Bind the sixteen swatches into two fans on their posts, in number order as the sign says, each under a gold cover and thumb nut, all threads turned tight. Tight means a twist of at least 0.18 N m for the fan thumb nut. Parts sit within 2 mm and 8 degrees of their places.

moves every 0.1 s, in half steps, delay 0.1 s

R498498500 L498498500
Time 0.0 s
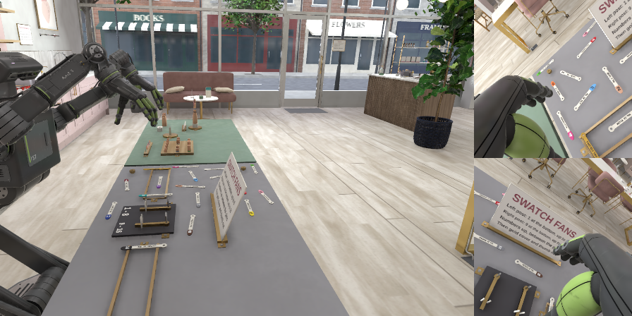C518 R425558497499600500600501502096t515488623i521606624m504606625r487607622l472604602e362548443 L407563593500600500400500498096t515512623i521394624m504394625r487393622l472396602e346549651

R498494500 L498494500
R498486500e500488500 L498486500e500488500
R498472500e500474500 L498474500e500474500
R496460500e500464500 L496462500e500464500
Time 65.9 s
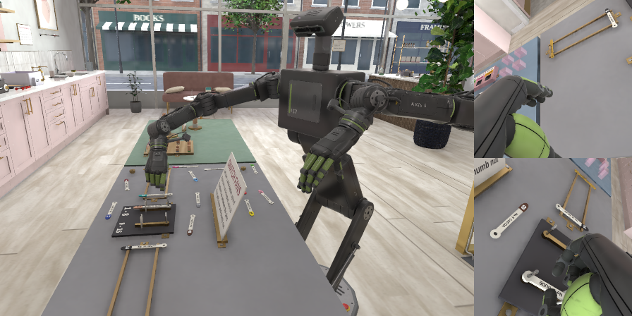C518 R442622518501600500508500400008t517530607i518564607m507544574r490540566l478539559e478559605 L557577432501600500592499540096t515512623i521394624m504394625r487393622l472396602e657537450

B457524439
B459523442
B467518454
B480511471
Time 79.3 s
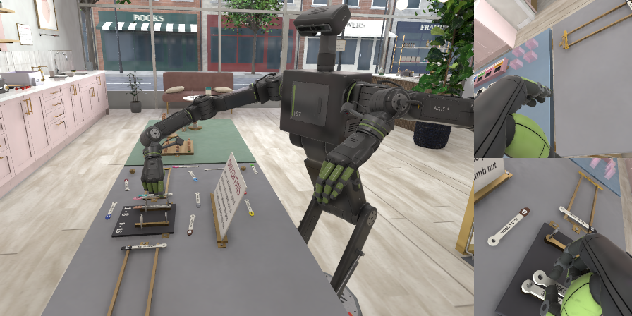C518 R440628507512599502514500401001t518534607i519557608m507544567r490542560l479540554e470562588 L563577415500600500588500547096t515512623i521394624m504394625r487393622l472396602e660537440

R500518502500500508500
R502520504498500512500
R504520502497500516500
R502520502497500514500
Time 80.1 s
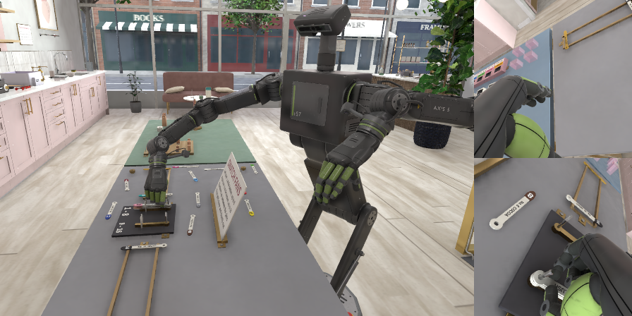C518 R440637506500600500514500401001t518534607i519557608m507544567r490542560l479540554e471565590 L563577415500600500588500547096t515512623i521394624m504394625r487393622l472396602e660537440

Rt500499500i500501500
Rt500496501i500503500
Rt500495500i500505500
Rt500497500i499505500m500500503r500500502l500500502
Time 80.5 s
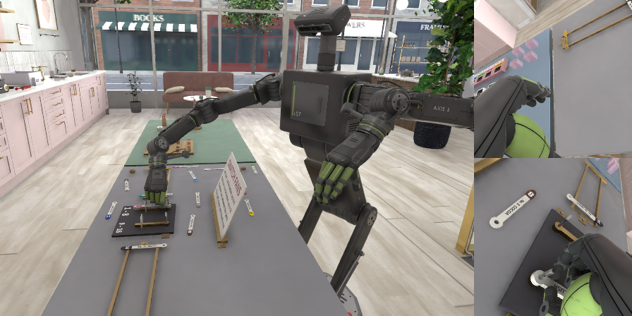C518 R440637507500600500514500401006t518531607i519560608m507544567r490542560l479540554e471565590 L563577415500600500588500547096t515512623i521394624m504394625r487393622l472396602e660537440

Rm500500505r500499504l500498503
Rm500500505r500499505
Rm499500504r500499503l501499503
Rr500500502
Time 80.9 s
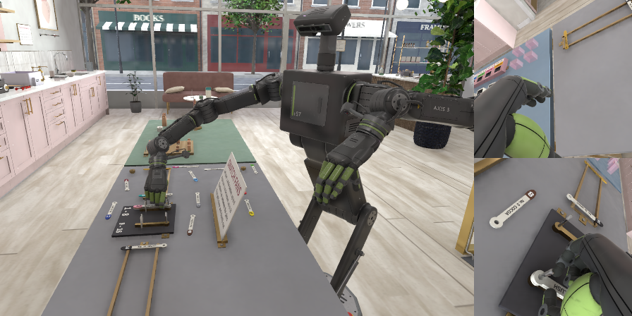C518 R440637506500600500514500401008t518530607i518563608m506543573r490540565l479539558e471565590 L563577415500600500588500547096t515512623i521394624m504394625r487393622l472396602e660537440

hold
Rm500500501
Rl500500501
hold
Li499500500m500507500r500502500
Li497500500m500533494r500520501l501508504
Li495500500m501555473r501551487l503537506
Lm502549457r502561457l507560486
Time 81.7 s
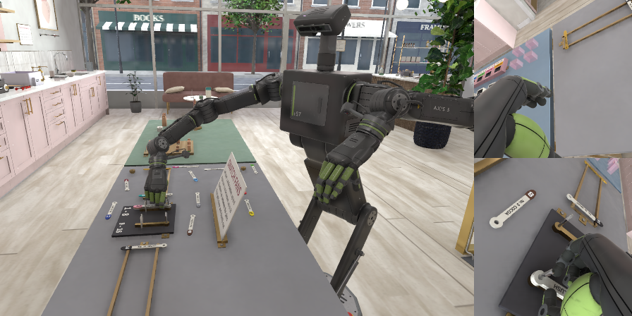C518 R440637506500600500514500401008t518530607i518563608m506543574r490541566l479539560e471565590 L563577415500600500588500547090t515512623i519394624m504419622r488408622l473402606e660537440

Li497500500m502525462r502539448l506551460
Lr502513465l507523456
Lm500502493r501501486l501504476
Lm500500495r500500495l500500492
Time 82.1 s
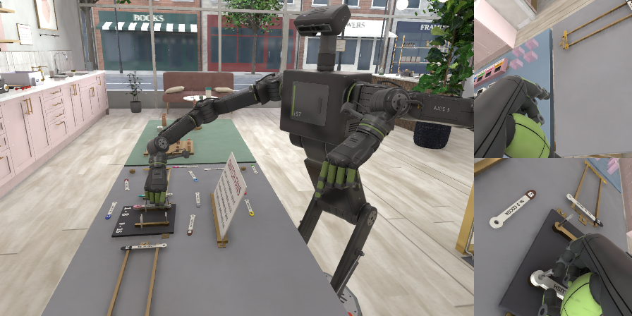C518 R440637506500600500514500401008t518530607i518563608m506543574r490541566l479539560e471565590 L563577415500600500588500547071t515512623i515395624m506456579r490460570l479462566e660537440

L500498504t500495501i500509501m500500496l500499495
R502490502 L495504514500502500500t500488501i500516500
R502480502 L491510526500504500500t500486501i500515496
R500464502 L482518545500508500500t500488497i500514486
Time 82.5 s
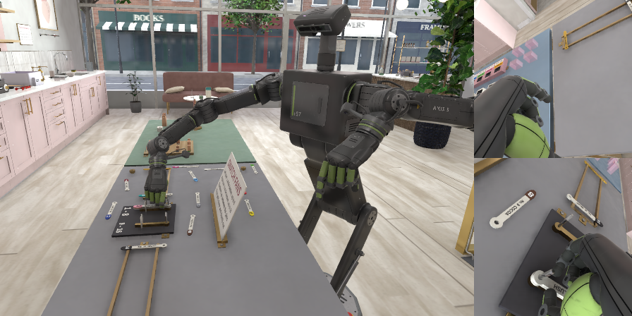C518 R440636506500600500514500401008t518530607i518563608m506543574r490541566l479539560e471564591 L563578416500600500589500546056t515503624i515409624m506456574r490460566l479461560e660537439

R500452504e492470512 L474528565500512500500t500490491i501512484
R502440510500504500500 L467536583500514500500t500488483i501510489
R503430520500508500500 L463542593500516500500t501490486i502510496
R505426538500516500500 L460544599500518500500t501489491i502510499
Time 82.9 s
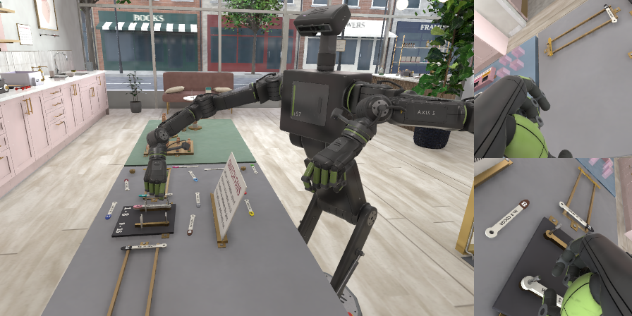C518 R440625508500600500512500401008t518530607i518563608m506543574r490541566l479539560e469557596 L557585431500600500593500538031t516487612i516425608m506456574r490460566l479461560e655537436

R508426552498524500500 L460544599500518500500t501490497i501508500
R509426568498530498500 L460544599500516502500t501488499i500505500
R511428578500534498500 L462544597500514502500i500504500e425512471
R513428583500538498500 L460544597500512500500t500494500
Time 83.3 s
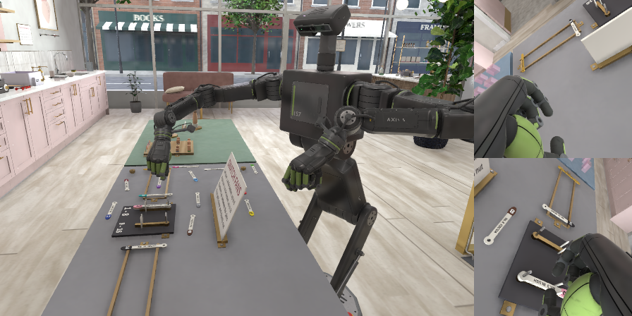C518 R441610520500600499493499400008t518530607i518563608m506543574r490541566l479539560e471548614 L548595452500600500597500526013t517473607i517434608m506457574r490460566l479461560e642540430

R513426581500538498500 L460544597500510500500t499501499i501507498m500500499r500500499l500500499
R513426581500538500500 L460546597500508500500t500502500i500501500m500500501l500501500
R513428579500536500500 L462544595500506500500t501499499i501503499m500499500
R513426581500536498500 L462544595500504502500t501490496i501508496m500500497r500499498l500500498e380546504
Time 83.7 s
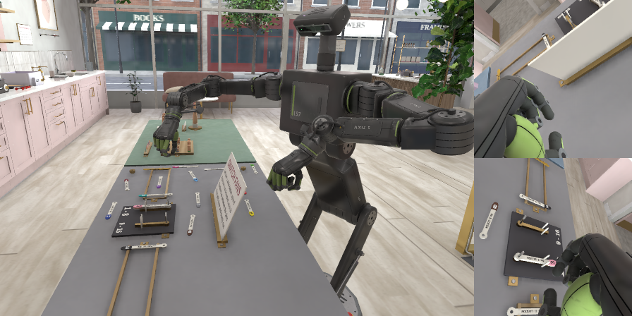C518 R444595537499600499466499406008t518530607i518563608m506543574r490541566l479539560e479541633 L539605472500600500598499519009t517472606i518439607m506457574r490460566l479461560e618548426

R513426581502536498500 L462546595500504502500t500498500i499498500m500500501r500500501l500499500
R511434570502534498500 L462544595i499495502m500500501r500500501l500500501
R510446558500528498500 L462544595500502500500
R508460542500520500500 L462544595
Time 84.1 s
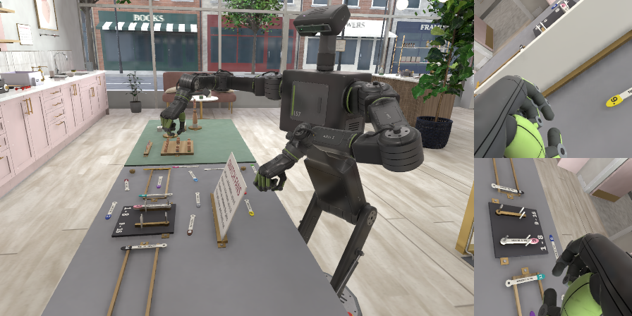C518 R446580553500600500443500418008t518530607i518563608m506543574r490541566l479539560e488538645 L531615493500600500599500517006t517468606i518438607m506456574r490460566l478461560e593560432

R507472526500514500500 L462546595e402558562
R506486512 L463544593e411552569
L462544595e419550575
L469540585e435544572
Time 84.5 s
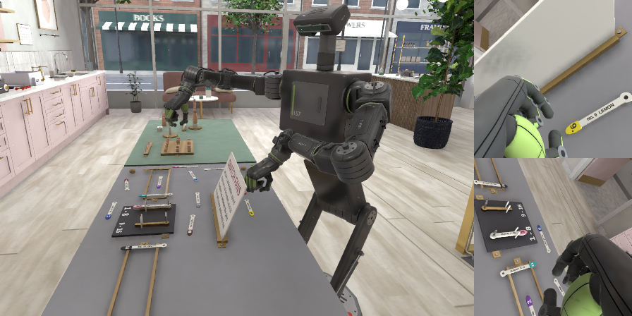C518 R447576558500600499436500423008t518530607i518563608m506543574r490541566l479539560e491537647 L522625513500600500599500516008t517469606i518437608m506456574r490460566l478461560e573572447

L473532571e452534562
L482522549
L491514530
L497506514
